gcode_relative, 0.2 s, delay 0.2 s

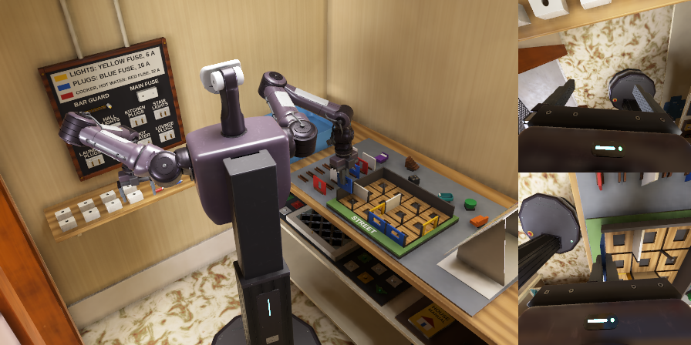R 200 -454 152, -8 -2 -100, 28 -96 0, 5. L 443 351 151, 0 0 -100, 0 -100 0, 110. Base. Camera -1098 226 1189, 80 -20 -56, -30 -95 -8

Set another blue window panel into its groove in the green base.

T1 G91 G1 X-0.3 Y0.5 Z-5.7 A-0.4 B0.3 C0.0 S0.0
